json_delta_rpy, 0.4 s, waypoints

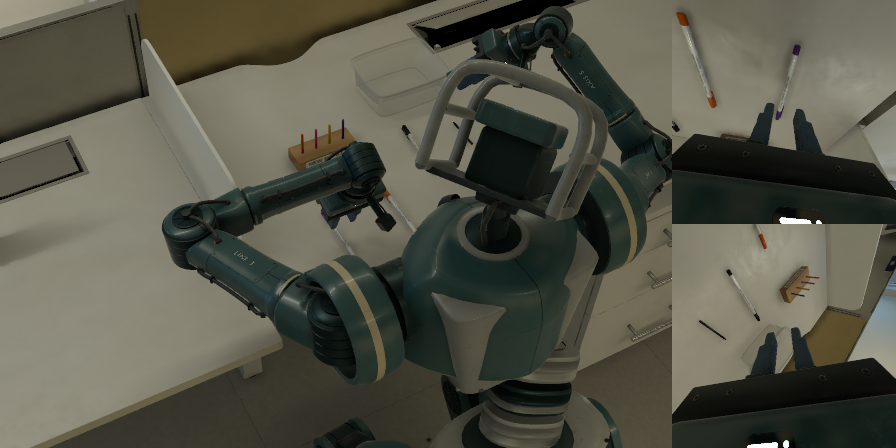R 502 -267 188, 43 61 -67, 13 69 71, 22. L 394 39 63, 32 1 -95, 1 100 1, 28. Base. Camera -682 635 1466, 58 -31 -76, -47 -88 0

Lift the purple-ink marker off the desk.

{"right": {"position": {"x": 0.0, "y": 0.2, "z": -0.1}}, "left": {"position": {"x": 12.0, "y": -1.7, "z": -51.5}, "rotation": {"roll": -0.1, "pitch": -0.1, "yaw": 0.4}}, "base": {"forward": 0.0, "left": 0.2, "turn_left": 0.0}}
